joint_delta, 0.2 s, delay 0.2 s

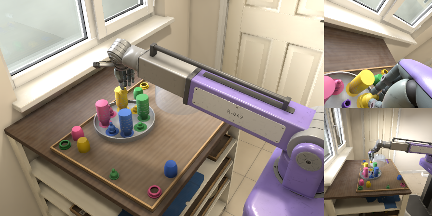R joints -1 97 153 -29 -74 53, 763 -62 200, -1 0 -100, 65 -76 -1, 4, tips 15 38 122, 21 59 122, 4 55 123, -13 52 120, -28 54 107. Torso joints 688. Base. Camera 37 669 856, 47 -64 -61, -82 -57 -3

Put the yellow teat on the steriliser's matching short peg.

R544480524465475591496t499504499i500499500m500498499r500500500l500500500 B500500500
